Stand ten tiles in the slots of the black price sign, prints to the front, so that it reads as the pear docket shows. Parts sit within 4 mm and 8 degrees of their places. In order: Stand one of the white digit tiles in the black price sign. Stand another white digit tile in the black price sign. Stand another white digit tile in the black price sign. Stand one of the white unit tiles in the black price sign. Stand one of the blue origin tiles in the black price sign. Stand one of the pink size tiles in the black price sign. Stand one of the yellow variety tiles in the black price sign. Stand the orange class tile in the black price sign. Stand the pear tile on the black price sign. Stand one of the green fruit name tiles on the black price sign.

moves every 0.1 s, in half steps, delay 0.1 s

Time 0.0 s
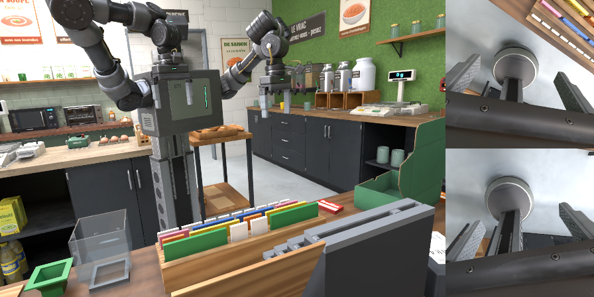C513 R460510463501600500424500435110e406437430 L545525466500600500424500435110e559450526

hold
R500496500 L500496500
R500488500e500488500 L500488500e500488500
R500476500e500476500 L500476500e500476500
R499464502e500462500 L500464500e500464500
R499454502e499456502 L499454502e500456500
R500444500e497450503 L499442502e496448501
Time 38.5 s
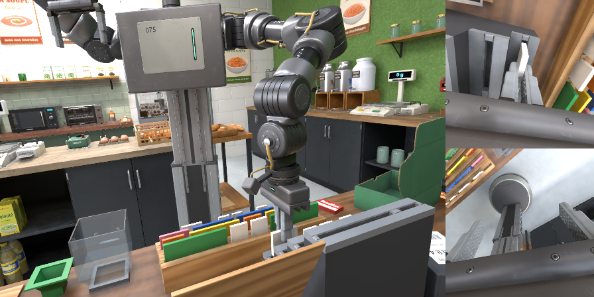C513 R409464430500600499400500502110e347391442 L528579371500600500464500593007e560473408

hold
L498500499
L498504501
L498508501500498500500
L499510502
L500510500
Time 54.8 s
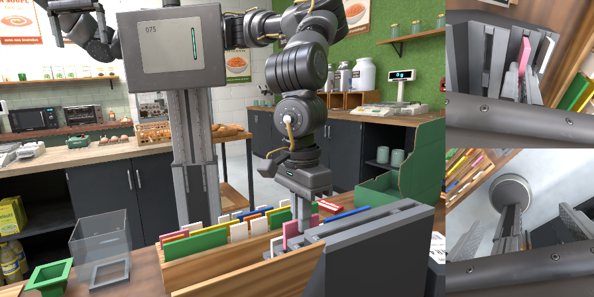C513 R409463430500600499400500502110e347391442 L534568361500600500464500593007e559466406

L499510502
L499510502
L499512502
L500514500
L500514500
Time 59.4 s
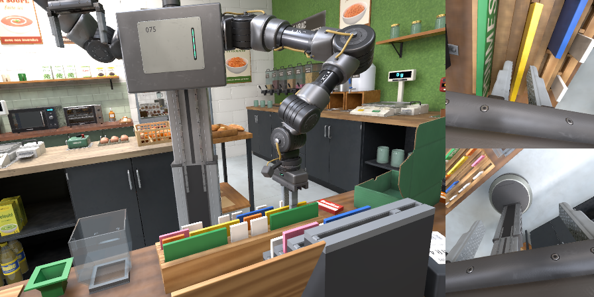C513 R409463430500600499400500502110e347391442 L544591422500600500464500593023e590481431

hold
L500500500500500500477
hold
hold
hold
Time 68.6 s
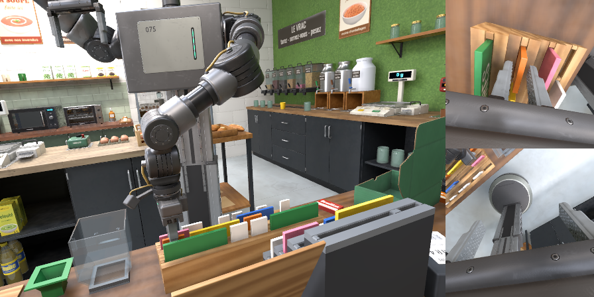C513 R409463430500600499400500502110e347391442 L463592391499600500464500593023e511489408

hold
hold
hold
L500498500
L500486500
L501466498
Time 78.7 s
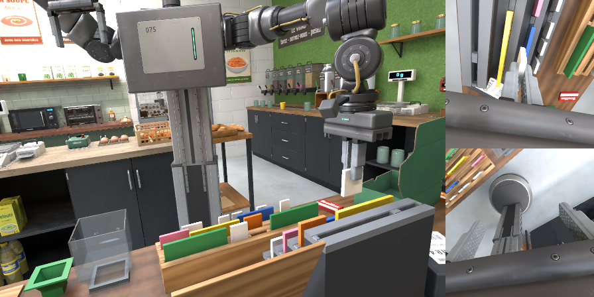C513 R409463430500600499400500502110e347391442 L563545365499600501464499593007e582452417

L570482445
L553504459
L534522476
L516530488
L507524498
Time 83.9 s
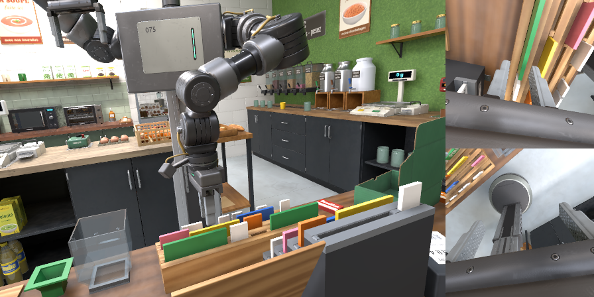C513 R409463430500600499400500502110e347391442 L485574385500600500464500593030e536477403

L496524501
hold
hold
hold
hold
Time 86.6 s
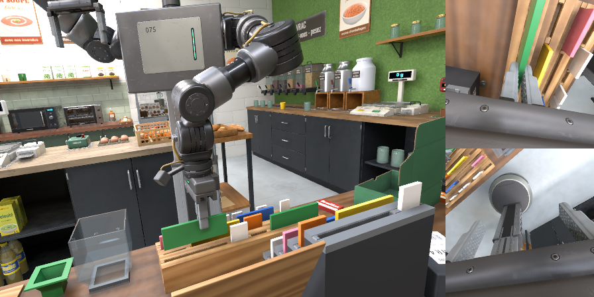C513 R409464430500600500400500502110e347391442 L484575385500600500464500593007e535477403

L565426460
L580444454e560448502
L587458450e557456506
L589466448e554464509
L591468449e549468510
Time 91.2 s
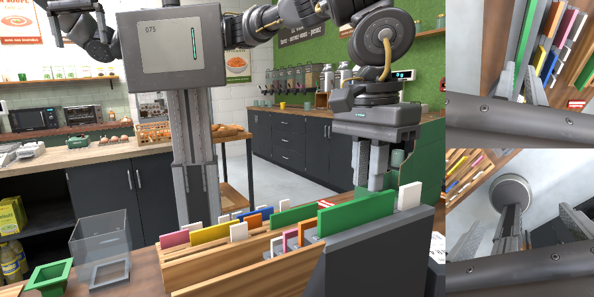C513 R409464430500600500400500502110e347391442 L556540345499600499464500593024e557454404

Re500500500 L508472588500500500540e605454555
L507484602500500500535e605464563
L508496612
L506492612502500501500e580480562
L508494612e570480561
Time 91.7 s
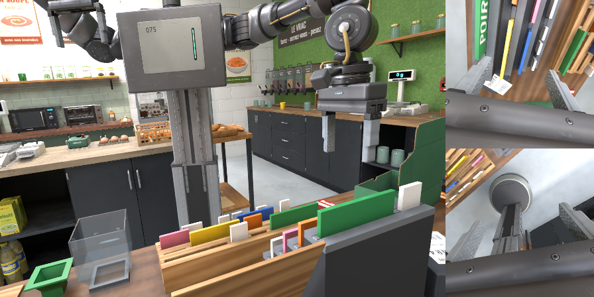C513 R409463430500600500400500502110e347391442 L557534368500600499464501593080e582444418

L508494612e564484562
L507496608e558494560
L507496602
L507498579
L504500551
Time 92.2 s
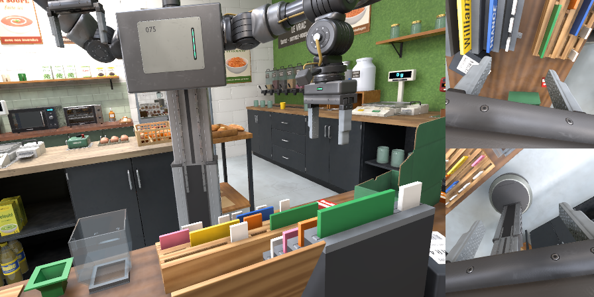C513 R409463431500600500400500502110e347391442 L559532394500600499464501593080e598441433

L503500526
L499500510
hold
hold
hold
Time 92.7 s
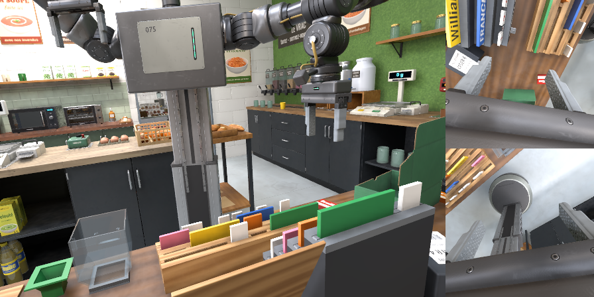C513 R409464430500600500400500502110e347391442 L559532399499600500464500593080e601442437

hold
hold
hold
hold
hold
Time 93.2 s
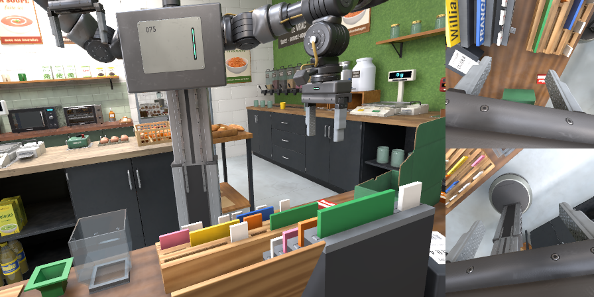C513 R409463430500600499400500502110e347391442 L559532399499600500464500593080e601442437

hold
hold
hold
hold
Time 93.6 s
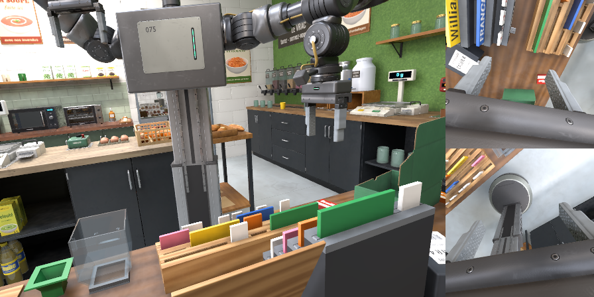C513 R409463430500600499400500502110e347391442 L559532399499600500464500593080e601442437

hold
L500500500
done
